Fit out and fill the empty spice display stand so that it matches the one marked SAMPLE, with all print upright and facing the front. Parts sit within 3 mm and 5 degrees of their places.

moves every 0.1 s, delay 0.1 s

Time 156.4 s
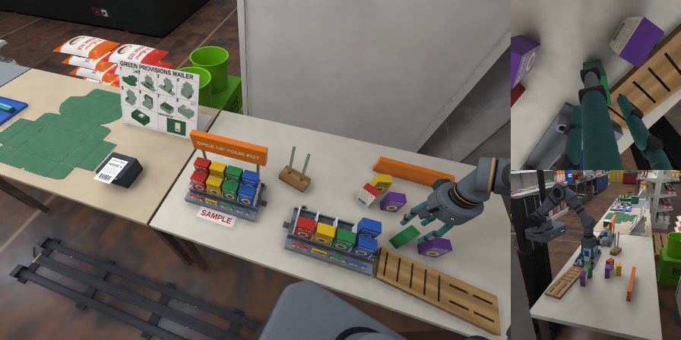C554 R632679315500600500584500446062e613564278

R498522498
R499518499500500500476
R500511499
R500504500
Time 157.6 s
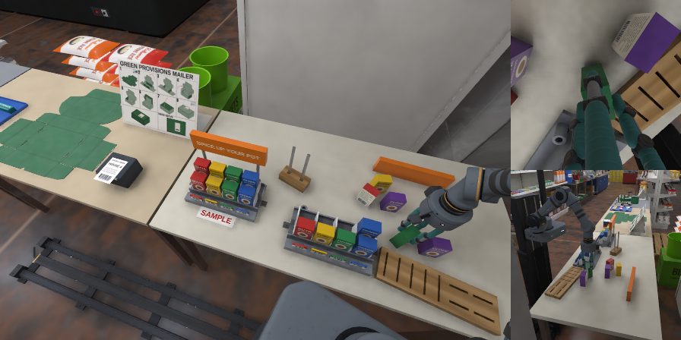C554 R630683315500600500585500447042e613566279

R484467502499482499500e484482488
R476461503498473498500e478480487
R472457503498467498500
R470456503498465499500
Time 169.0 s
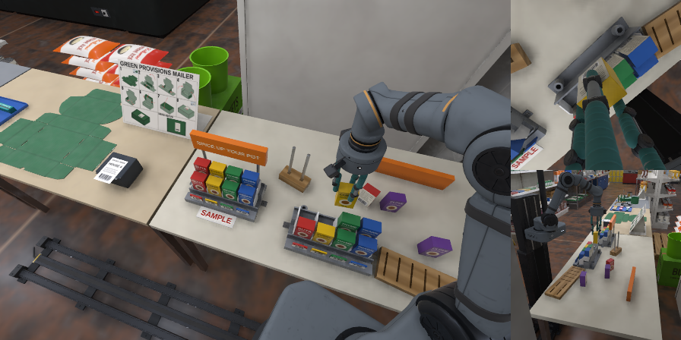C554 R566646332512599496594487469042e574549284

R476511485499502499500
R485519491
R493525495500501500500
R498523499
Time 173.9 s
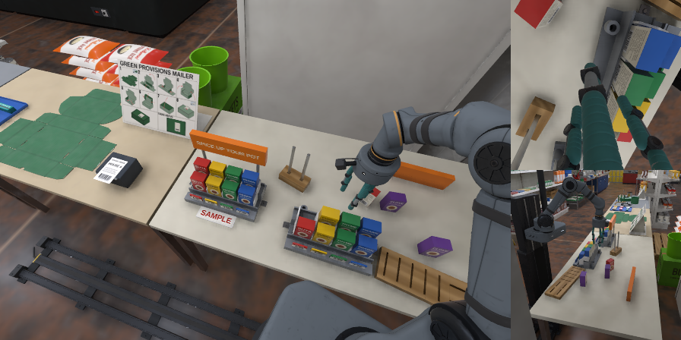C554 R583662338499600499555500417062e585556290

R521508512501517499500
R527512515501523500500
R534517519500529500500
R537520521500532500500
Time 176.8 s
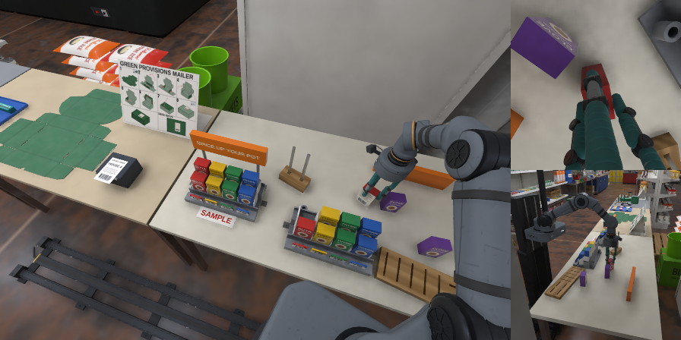C554 R612684355500600500471500404042e600576307

R484478494499476499500
R479477493499468499500
R475478492499463499500
R474479491498461499500
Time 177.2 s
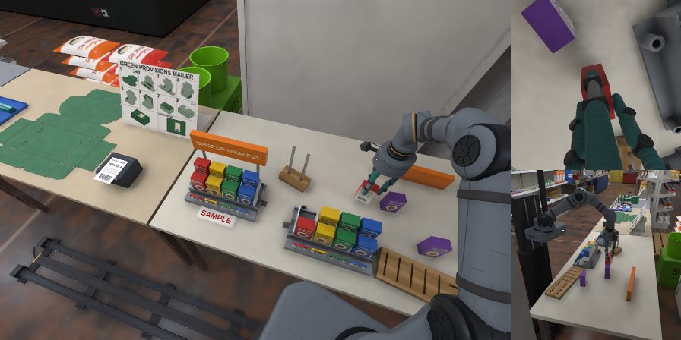C554 R604675352502600500509500400042e594568303

R475479491497461499500
R475479491497461499500
R475479491497461499500
R474478491497461499500
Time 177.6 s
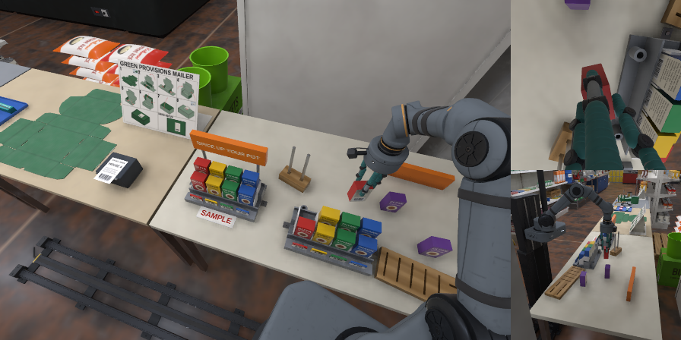C554 R593666348504600499563497422042e587561298

R474478492497461500500
R474479492497461500500
R475479491497462499500
R475479491496462499500
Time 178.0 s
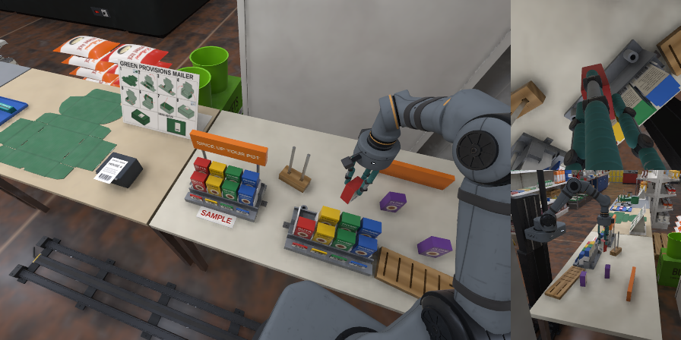C554 R582656345506600499595494470042e581555293

R474479491496461499500
R475482492496461500500
R475485491496461500500
R475490491495461499500e488499495
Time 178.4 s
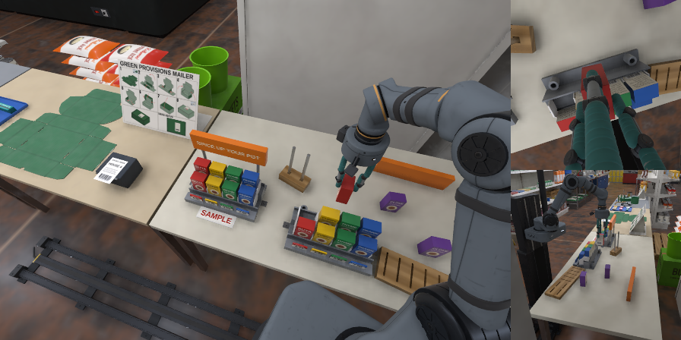C554 R571648342508600498596493528042e575551290

R475495492495461499500
R474499492495461500500
R474500491495462500500
R474500491495462500500
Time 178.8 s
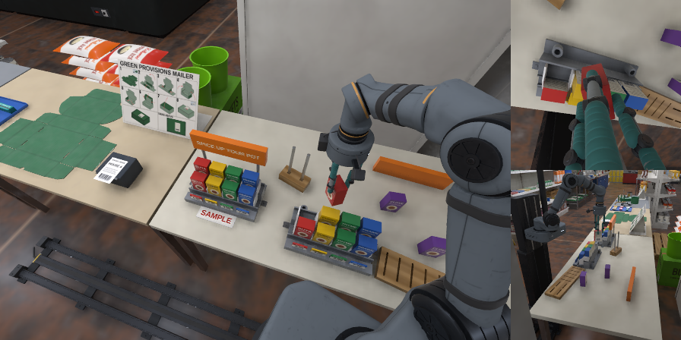C554 R560646338510599496564496577042e570551289

R475501491495462500500
R476501492495462500500
R477502492495464500500
R480506493495470501500
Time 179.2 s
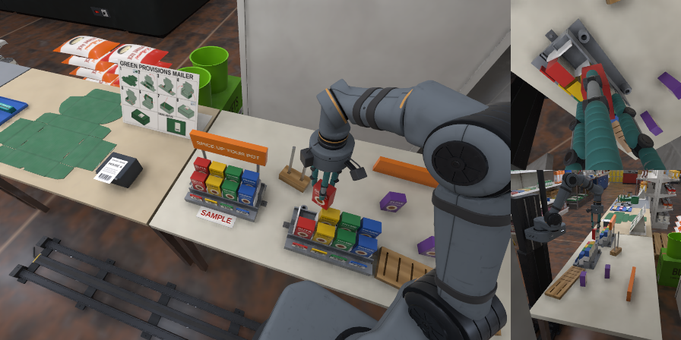C554 R550646335512599496512503599042e564551289

R485511495496477501500
R491520497498487500500
R496526498500494500500
R499522499
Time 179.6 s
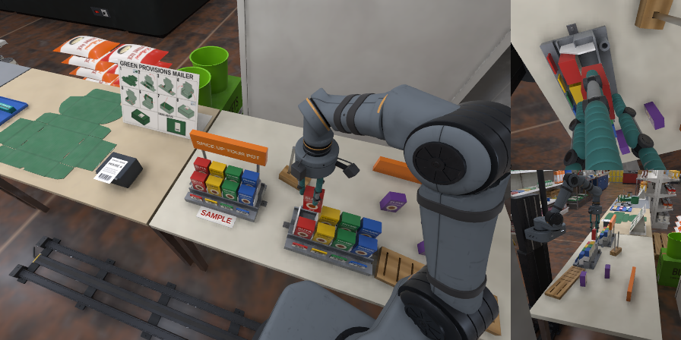C554 R544653333514599495483507598042e559553292

R500515500
R500507500
hold
hold
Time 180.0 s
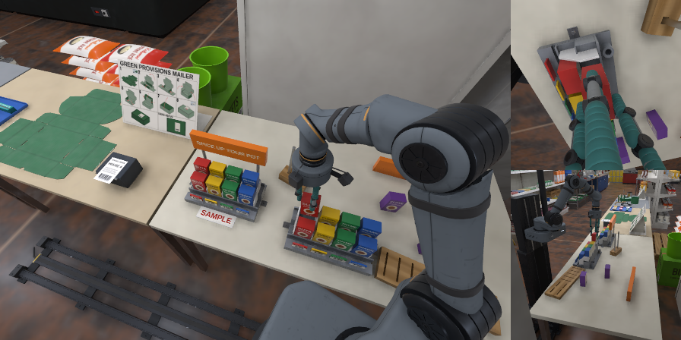C554 R544658333513599496483507598042e559554293

hold
R500504499499499500500
R499508498499498500500
R499509499
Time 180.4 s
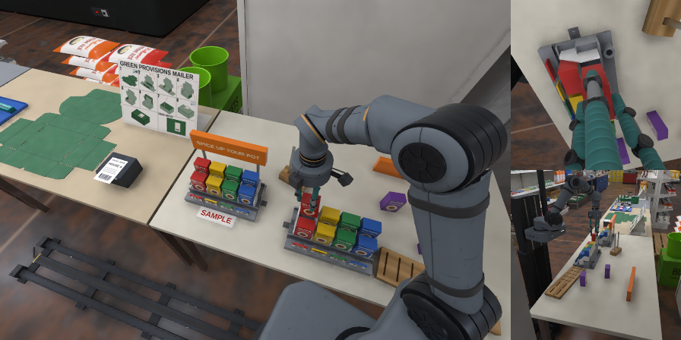C554 R544660332513599495481508598042e558555294

R499508500
R498506501
R497504501
R498504500501499502500
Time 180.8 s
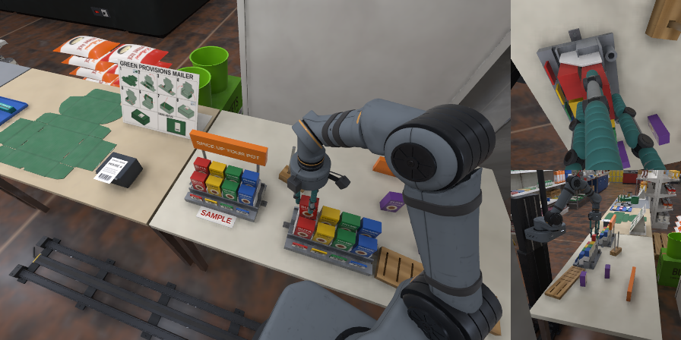C554 R543663333513599495481508598042e557556295

R501507499501499504500
R506510498502500507500
R507513498503500509500
R506514499503500508500
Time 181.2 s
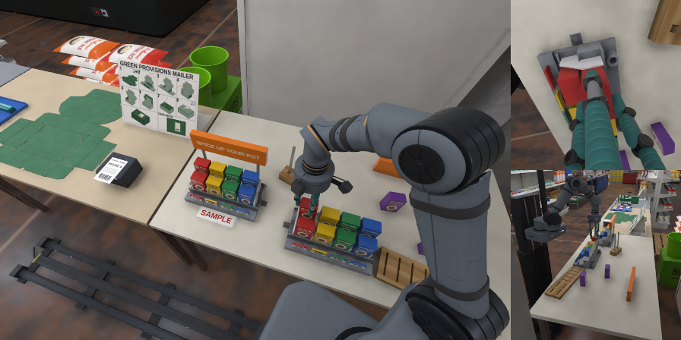C554 R544667332504600498480503598042e562556293

R505512500502500505500
R502509500
R500506499
hold
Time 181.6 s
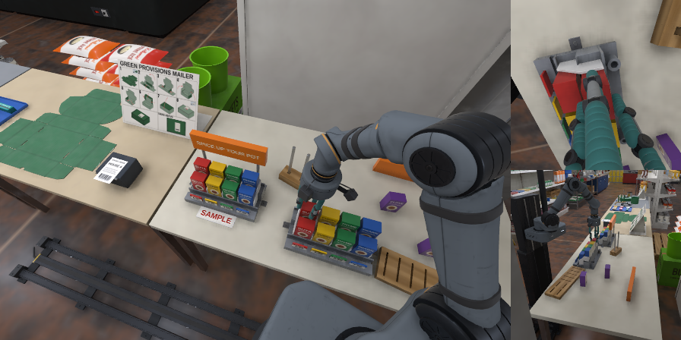C554 R546671332500600500480500598042e564557293

hold
R500501500
R500501500499500500500
hold
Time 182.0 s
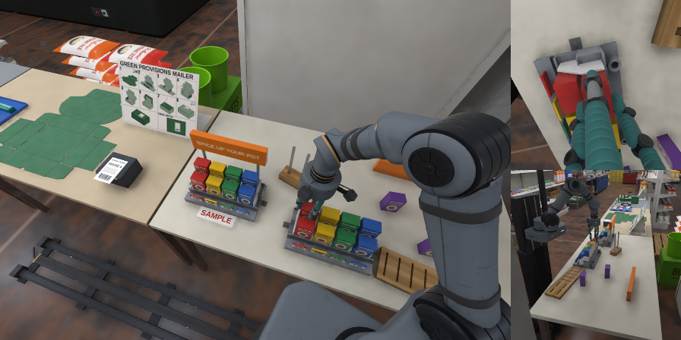C554 R546671332500600500480500598042e564558293

hold
R500501500500500500514
R500501500500500500512
hold
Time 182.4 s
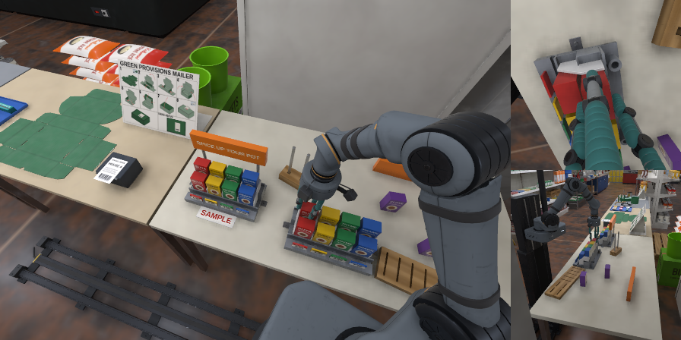C554 R546672332500600500480500598046e564558294

hold
hold
hold
R500492500
R500483500500501500500
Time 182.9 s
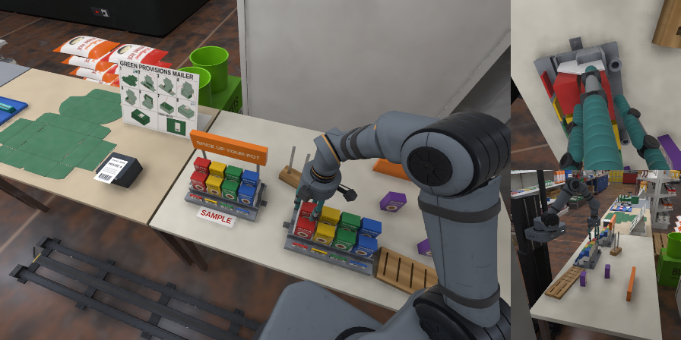C554 R546671332500600500480500598054e564557293

R500476502500505500500
R500476504500511500500
R501482509500521500500
R501490512500530499474
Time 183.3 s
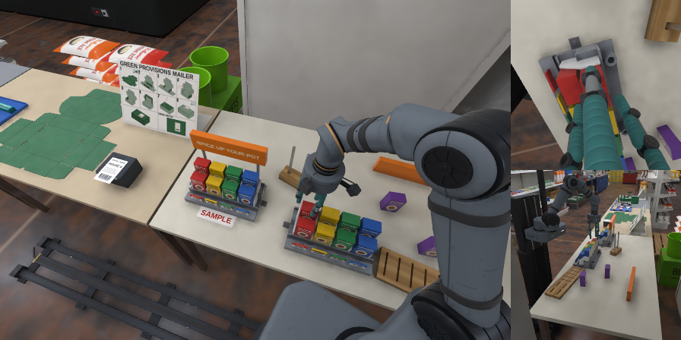C554 R546662333499600500492500600054e566554290

R501494514500536499500e500505505
R501494515500538500500
R503494515500539500500
R502494515500538500500
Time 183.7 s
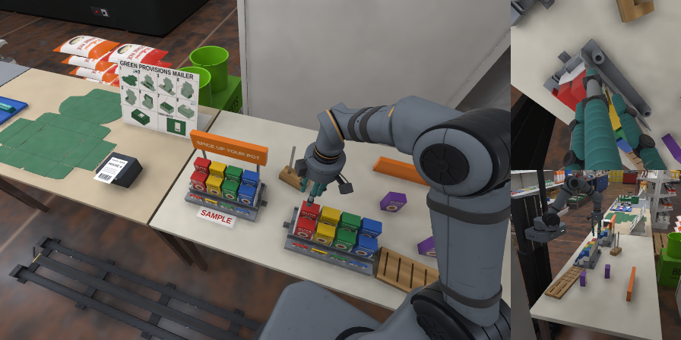C554 R546658339500600500544500590037e566555294

R501495516500538500500
R501494515501539500500
R502494515501539500500
R502494515501539500500
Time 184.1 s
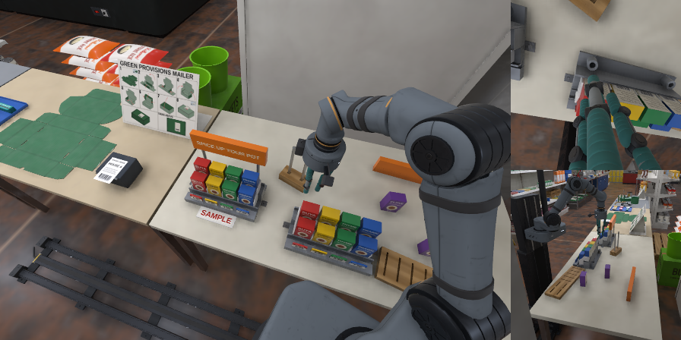C554 R547656345500600499586500551028e566557297

R502495515500538500500
R501494515500538500500
R501494515501539500500
R502494515501539500500
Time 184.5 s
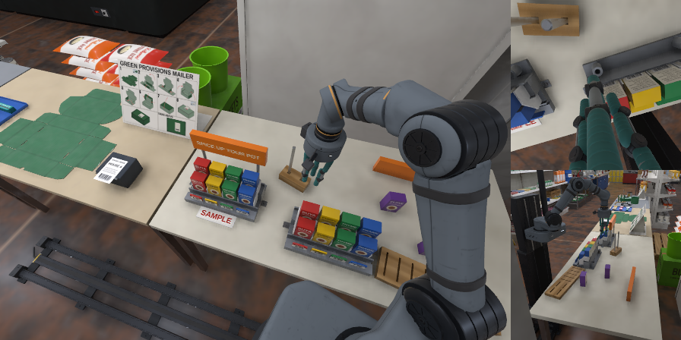C554 R548653352500600499600500496028e565558301

R502494515501538500500
R502494515500538500500
R501495515500539500500
R501495515501539500500e499508510
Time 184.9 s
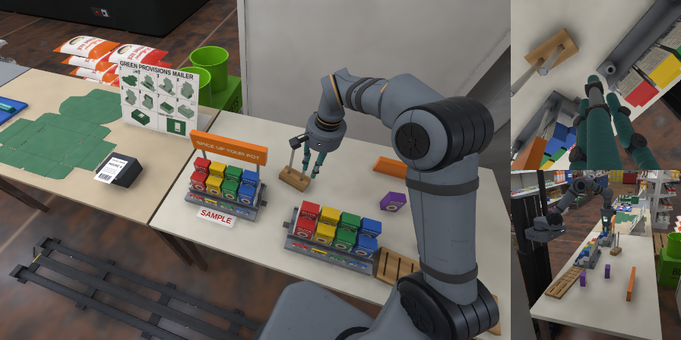C554 R549651358500600499581500442028e565560306

R501494515501538499500
R502494514500537500500
R501497514500536500500
R502499514501535500500
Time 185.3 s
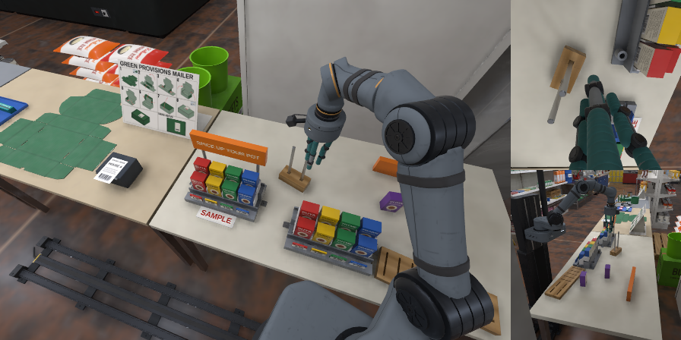C554 R550648365500600499538500407028e564563310

R502500514501536500500
R502500514501538500500
R501500515500538500500
R501500515500535500500
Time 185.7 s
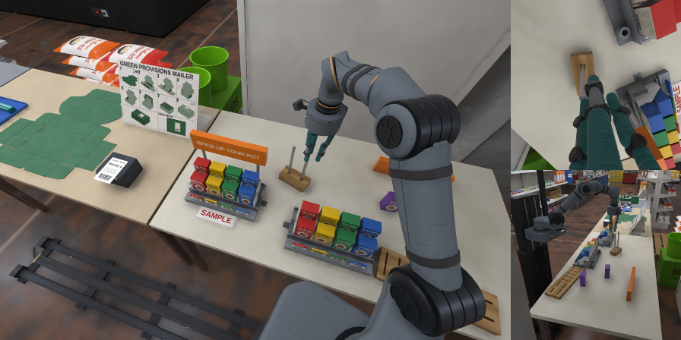C554 R550648371499600500483500401028e563566315

R501502512500531499500
R501502509501525499500
R501503506501517500500
R501503504501511500500
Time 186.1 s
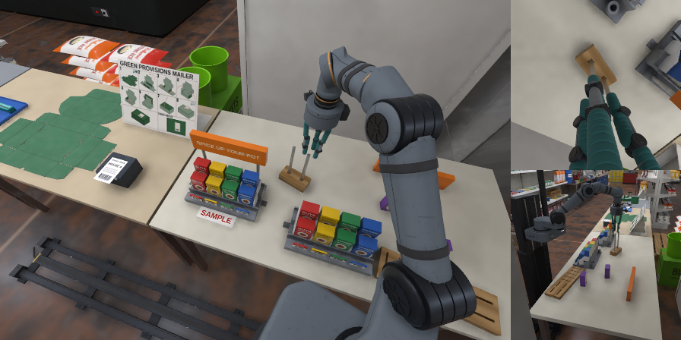C554 R551649375500600500444500417028e562568319

R500502503
R500501501500501500500
R500500500
R500500500500500500500
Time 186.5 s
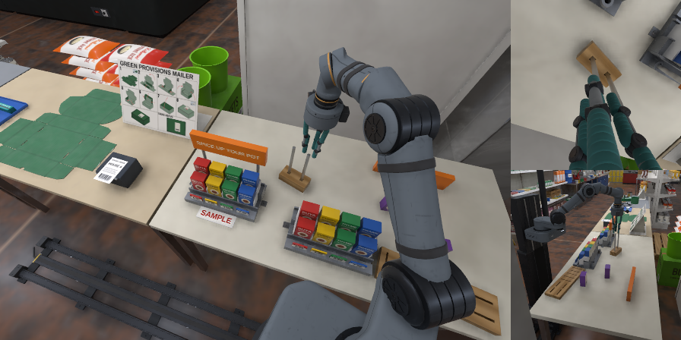C554 R551650376500600500438500421028e562569319

R500501500
R498506499
R497511499
R498516499
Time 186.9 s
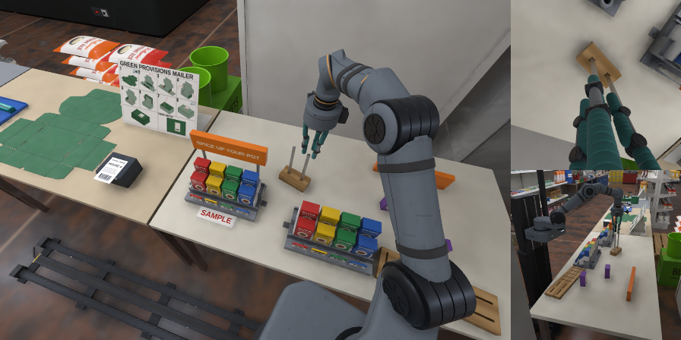C554 R550652376500600500439500421028e562569319

R499518500
R499516500
R500512500500500500480
R500507500e502506500
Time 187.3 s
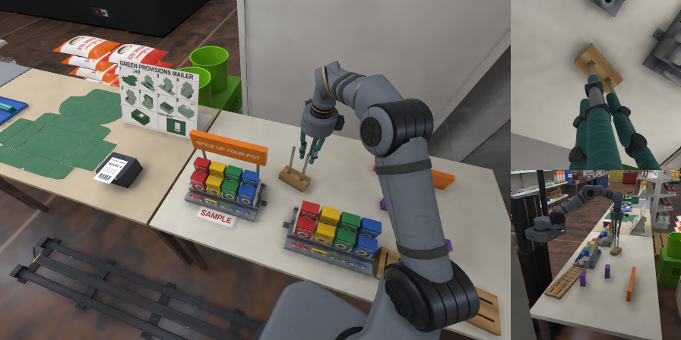C554 R550659376500600500438500421028e562572320

R500503500
hold
hold
hold
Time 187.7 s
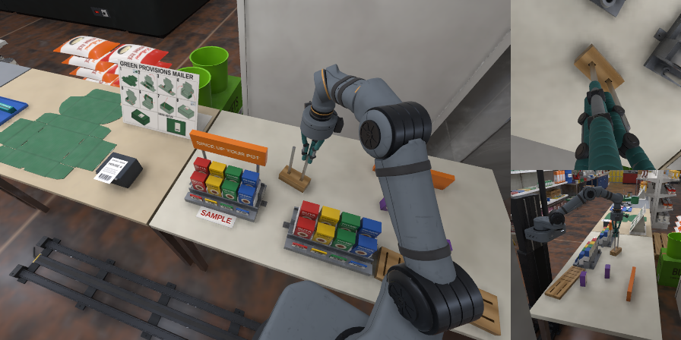C554 R550660376500600500438500421011e562573320

hold
R500500500500500500497
hold
hold
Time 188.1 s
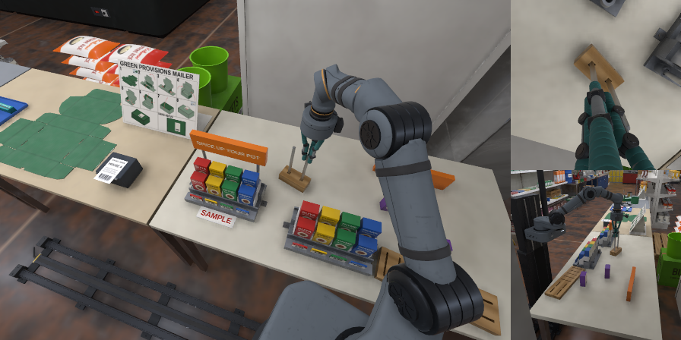C554 R550660376500600500438500421011e562573320

R500492500
R500483500
R501472499
R503466498
